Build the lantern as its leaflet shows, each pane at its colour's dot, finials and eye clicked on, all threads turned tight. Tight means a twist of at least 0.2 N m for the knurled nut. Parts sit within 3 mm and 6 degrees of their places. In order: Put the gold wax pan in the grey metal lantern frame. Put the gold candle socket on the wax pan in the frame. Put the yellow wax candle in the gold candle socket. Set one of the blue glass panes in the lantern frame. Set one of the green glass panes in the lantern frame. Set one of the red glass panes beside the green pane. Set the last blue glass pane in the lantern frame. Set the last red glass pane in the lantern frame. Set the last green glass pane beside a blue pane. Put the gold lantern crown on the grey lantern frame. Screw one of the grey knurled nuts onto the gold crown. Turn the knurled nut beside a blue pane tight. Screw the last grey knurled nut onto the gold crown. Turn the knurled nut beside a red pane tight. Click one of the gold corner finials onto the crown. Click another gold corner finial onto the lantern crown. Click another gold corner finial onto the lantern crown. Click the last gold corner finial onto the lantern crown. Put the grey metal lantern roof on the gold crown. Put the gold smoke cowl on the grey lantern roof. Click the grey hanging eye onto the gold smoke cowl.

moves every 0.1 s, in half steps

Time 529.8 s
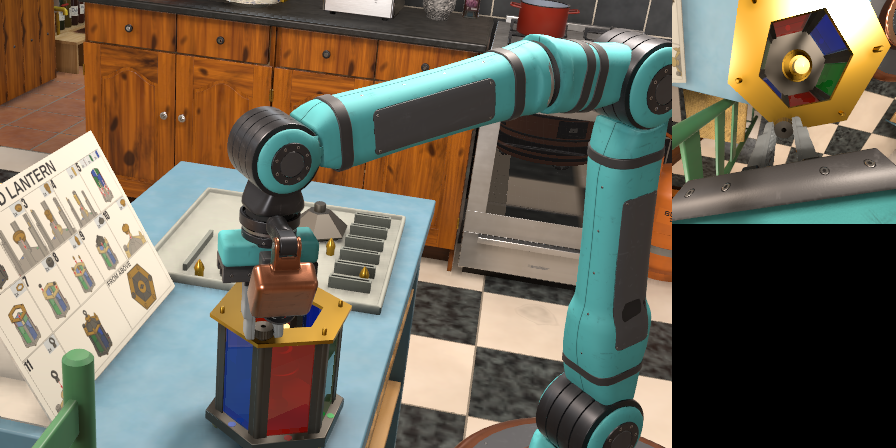C524 R488641482500600500598500518024

R502498502500640500500
R502498502500640500500
R503498503500640500500
R502498504500638500500
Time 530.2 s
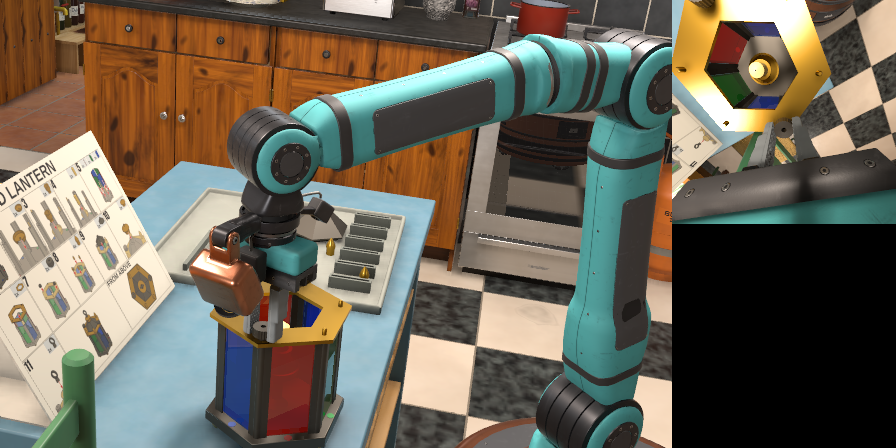C524 R488641482500600500581500441024

R502498503500638500500
R503498503500640500500
R503498502500640500500
R501498503500640500500
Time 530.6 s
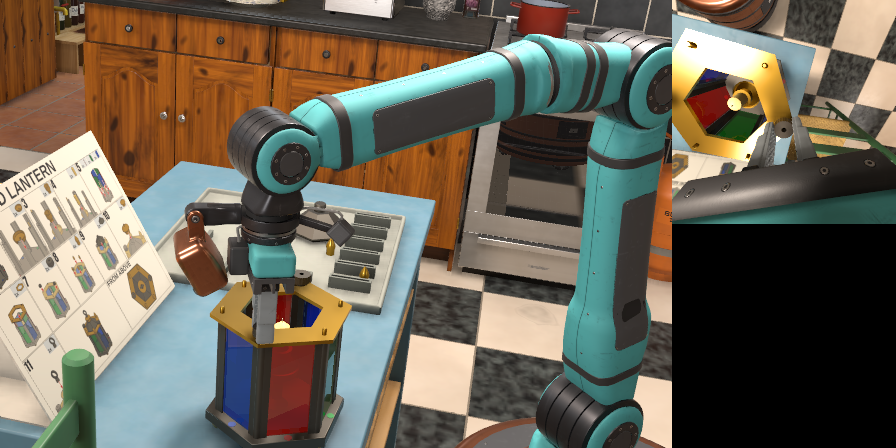C524 R488641482500600500513500401024

R502498502500638500500
R502498502500638500500
R502498501500638500500
R503498501500640500500
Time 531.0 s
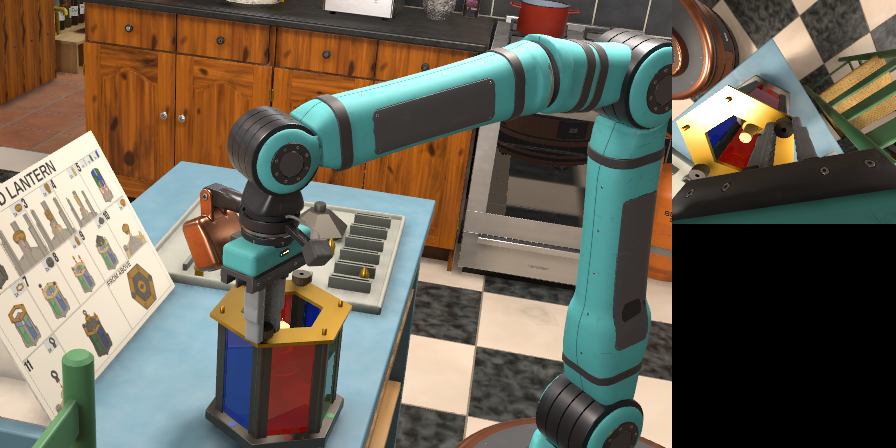C524 R488641482500600500437500422024

R501498502500640500500
R502498501500640500500
R502498501500640500500
R502498501500638500500
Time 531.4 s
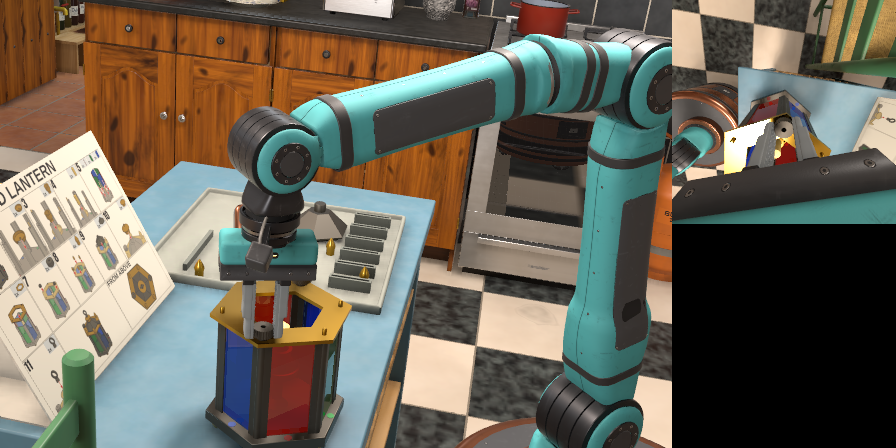C524 R488641482500600500400500493024

R502498502500638500500
R502498502500624500511
R501498502500550500500
R501498502500464500500
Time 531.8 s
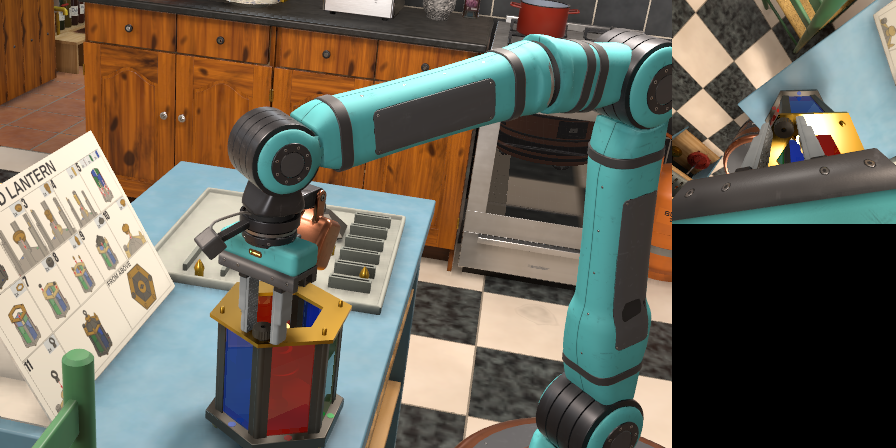C524 R488641482500600500418500557035

R501498502500398500500
R501498502500372500500
R503498501500364500500
R502498502500362500500
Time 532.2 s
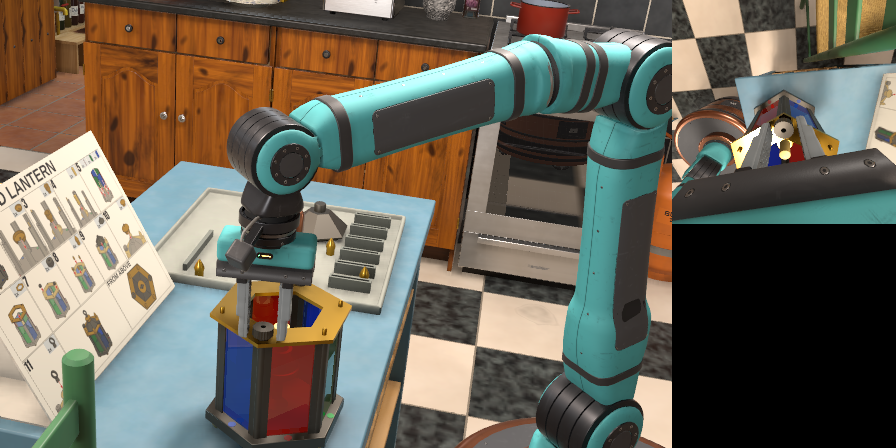C524 R488641482500600500400500496035

R502496502500362500500
R501496502500362500500
R502496501500362500500
R502498501499362502500
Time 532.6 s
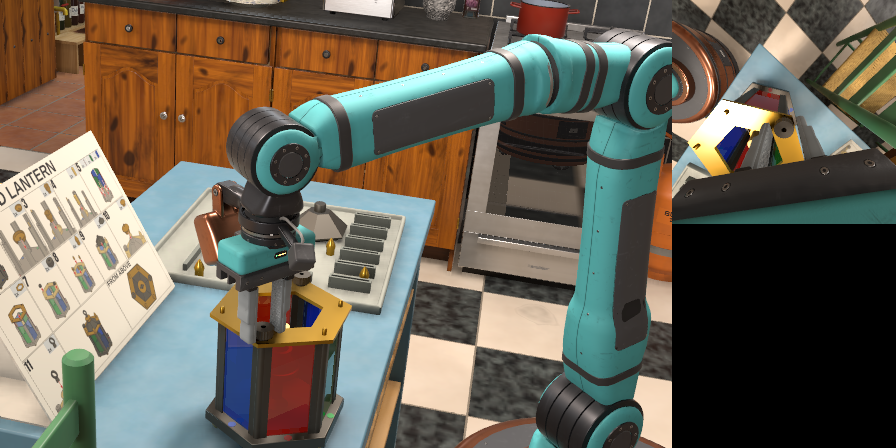C524 R488641482500600501434501425035

R501498502498364501500
R501498502498364501500
R503498501500364500500
R502498502500362500500
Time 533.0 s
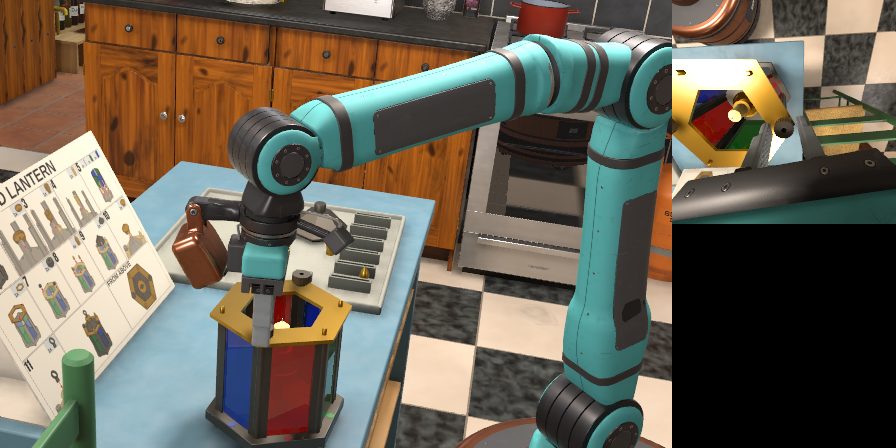C524 R488641482500600500508500400035

R502498502500362500500
R501496502498362499500
R501496503498362499500
R502498501498364499500
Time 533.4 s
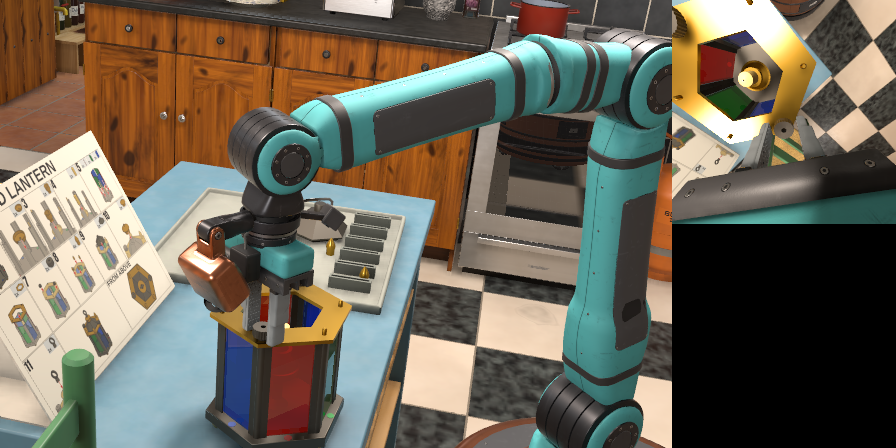C524 R488641482500600500577500437035

R501498502500364500500
R501498502500364500500
R501498502500362500500
R502498502500362500500
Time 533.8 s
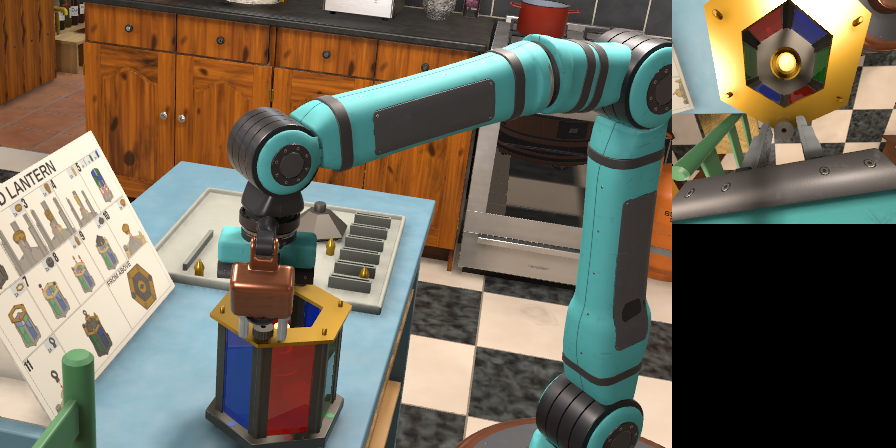C524 R488641482500600500599500511035

R502498502500362500500
R501496503500362500500
R502496501500362500500
R502496501500364500500
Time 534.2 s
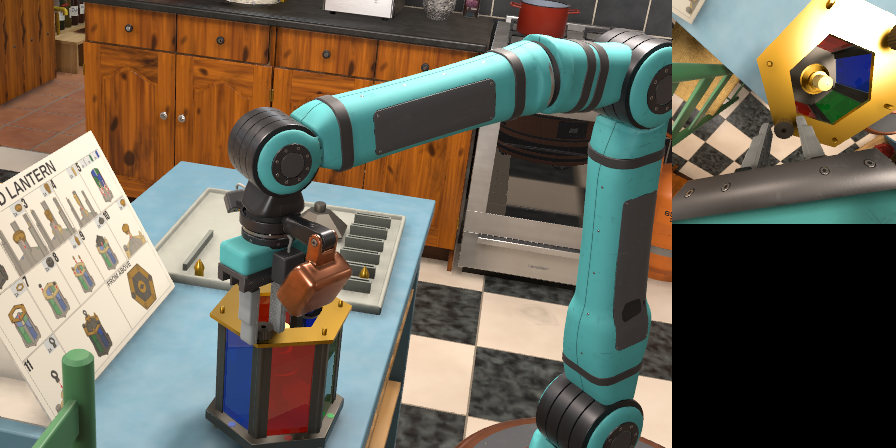C524 R488641482500600500561500580035

R501498502500364500500
R501498502500370500500
R502498501500406500500
R502498502
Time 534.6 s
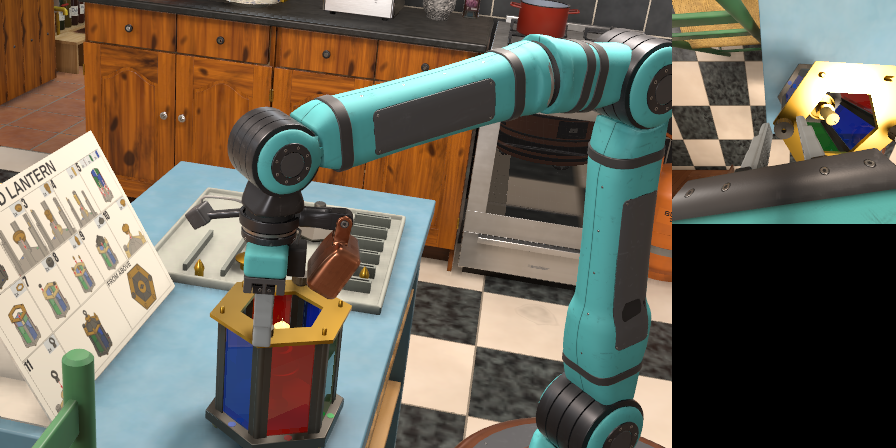C524 R488641482500600500492500600035

hold
hold
hold
hold
R502498502500542500465
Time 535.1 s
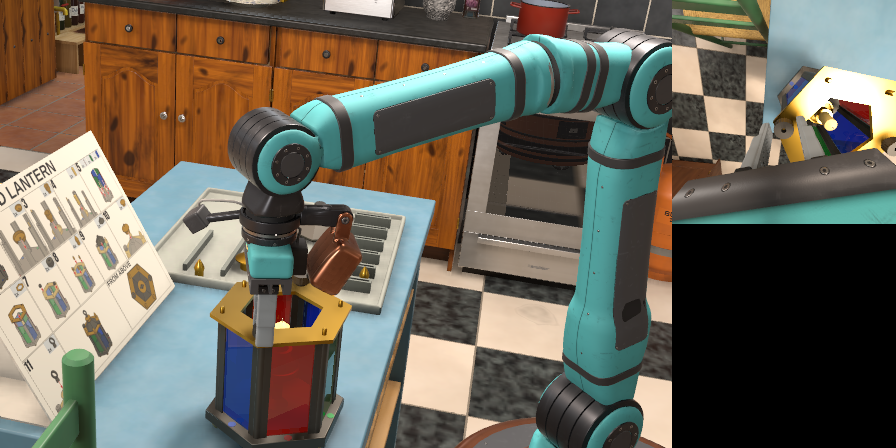C524 R488641482500600500484500599035

R502498502500584500500
R502498502500618500500
R502498502500628500500
R502498502500632500500
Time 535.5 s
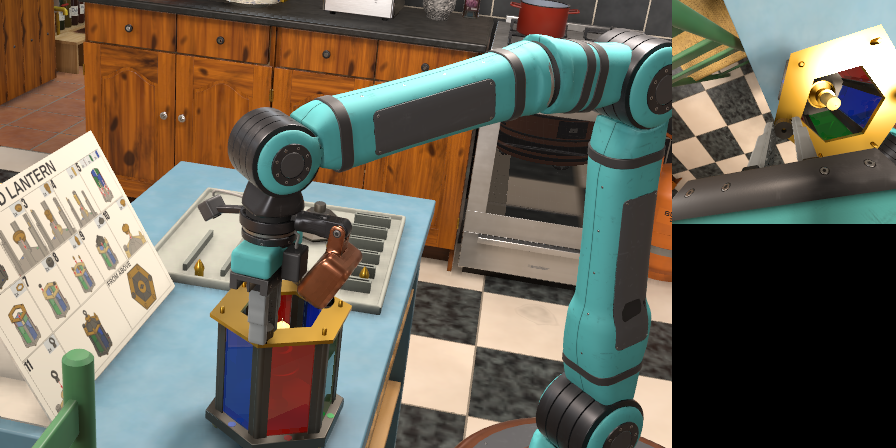C524 R488641482500600500539500592024

R501498502500632500500
R501498502500632500500
R501498501500632500500
R502498501500632500500
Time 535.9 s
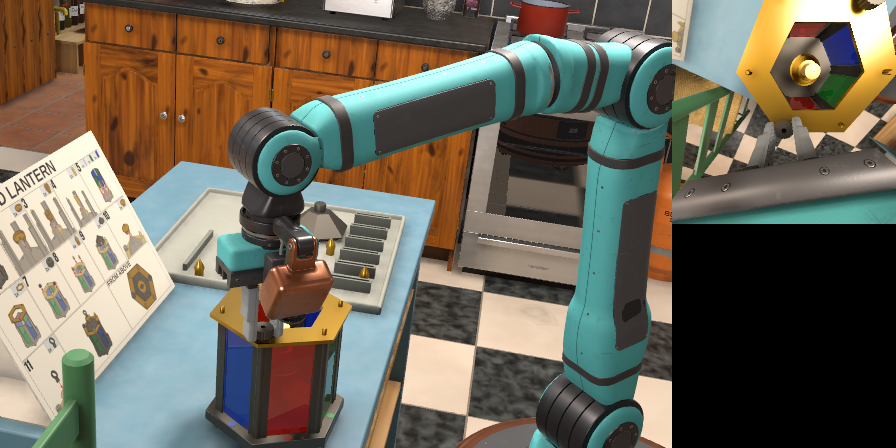C524 R488641482500600500588500547024

R501498503500630500500
R502498502500630500500
R502498502500632500500
R502498502500632500500
